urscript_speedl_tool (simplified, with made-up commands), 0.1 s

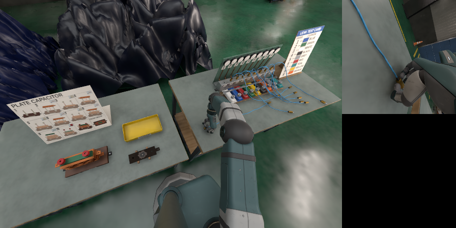R 246 770 325, -40 91 -8, 37 9 -93, 6, tips 17 32 106, 18 63 104, 6 43 75. Base. Head 70 60. Camera 1567, 0 86 50, 100 0 0

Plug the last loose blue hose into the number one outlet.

speedl(in_tool([0.000, 0.000, 0.000, 0.00, 0.00, 0.00]), a=5)
rq_move(246)
set_thumb([0.000, 0.000, 0.000])
set_index([0.000, 0.000, 0.000])
set_middle([0.000, 0.000, 0.000])
set_base([0.000, 0.000, 0.00])
set_head([0.00, 0.00])
